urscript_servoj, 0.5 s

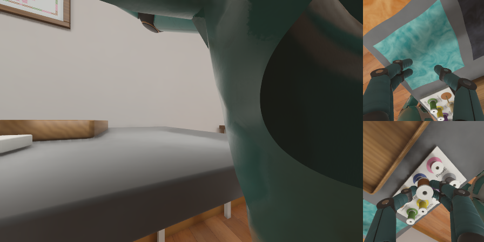R joints 152 34 -76 87 -62 97 60, 427 82 118, -1 -1 -100, -87 -49 1, 23, tips 0 -20 145, 12 20 146, -12 20 147. L joints 130 92 -68 74 -81 113 -36, 549 456 121, 1 -1 -100, 63 -78 1, 43, tips 0 31 145, 12 -30 146, -12 -30 147. Torso joints 240. Base. Head -43 0. Camera 150 -61 38, 74 -68 0, -68 -74 0
servoj([2.6537, 0.5884, -1.3349, 1.5239, -1.0901, 1.7007, 1.0445]) # right
rq_move(209) # right
set_thumb([0.000, -0.020, 0.145]) # right
set_index([0.012, 0.020, 0.146]) # right
set_middle([-0.012, 0.020, 0.147]) # right
servoj([2.2607, 1.5983, -1.1798, 1.2940, -1.4179, 1.9692, -0.6260]) # left
rq_move(167) # left
set_thumb([0.000, 0.031, 0.145]) # left
set_index([0.012, -0.030, 0.146]) # left
set_middle([-0.012, -0.030, 0.147]) # left
set_torso([0.240])
set_base([0.000, 0.000, 0.0000])
set_head([-0.7431, -0.0008])

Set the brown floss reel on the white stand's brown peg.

servoj([2.7081, 0.2189, -1.3743, 0.9626, -1.1379, 1.7418, 0.8542]) # right
rq_move(239) # right
set_thumb([0.000, -0.010, 0.142]) # right
set_index([0.012, 0.012, 0.144]) # right
set_middle([-0.012, 0.011, 0.144]) # right
servoj([2.2606, 1.5988, -1.1794, 1.2942, -1.4170, 1.9691, -0.6259]) # left
